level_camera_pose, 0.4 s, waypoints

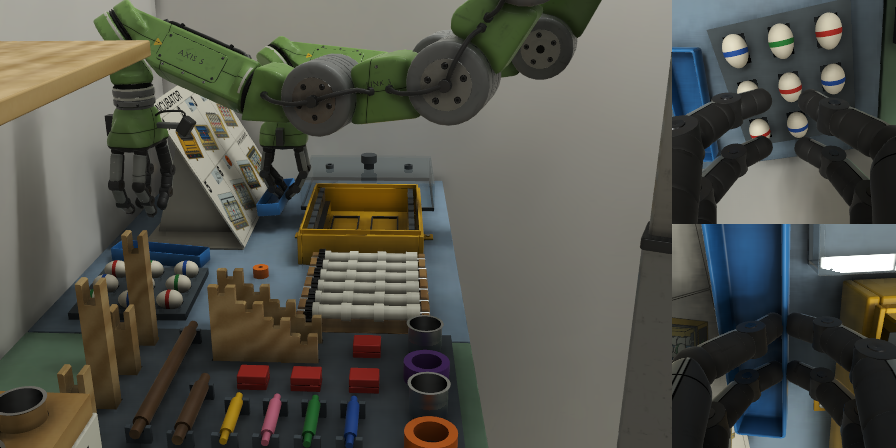R -106 463 1464, 0 100 1, 99 0 -10, 0, tips 18 -6 147, 18 8 146, -18 7 146, -18 -7 146. L -295 370 1113, 0 100 0, -27 0 -96, 16, tips 18 16 147, 18 -16 146, -18 -16 146, -18 16 146. Base. Camera 1363, -1 34 94, 100 2 0
R473616616500600501599500490000t500500500i500500500m500500500r500500500 L426593528500600500473500404016t500500500i500500500m500500500r500500500 B500500500

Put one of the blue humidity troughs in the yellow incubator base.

R488603603500600500600500491000t500509496i500487494m500489495r500512495 Lm500499500
